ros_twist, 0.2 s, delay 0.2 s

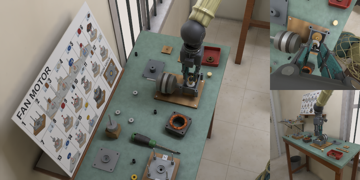R 649 -108 129, 0 0 -100, -100 -1 0, 26. Camera 446 786 1278, 27 -53 -80, -93 -34 -9

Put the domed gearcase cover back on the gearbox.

twist: {linear: {x: 0.178, y: -0.053, z: -0.002}, angular: {x: 0.01, y: 0.00, z: -0.02}}
gripper: {position: 0.051}
